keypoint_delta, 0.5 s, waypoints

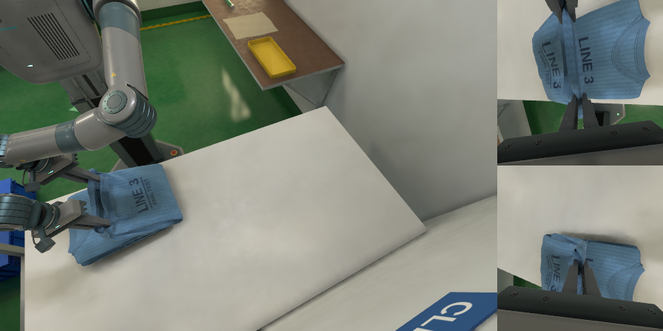R -439 755 188, 28 95 14, -85 31 -42, 10. L -520 754 347, 28 95 15, -85 31 -43, 10. Base. Camera 921, 4 87 49, 100 -5 0

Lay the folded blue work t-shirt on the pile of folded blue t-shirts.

R472540485487505494494500498 L471540484496501499489505495 B500500500
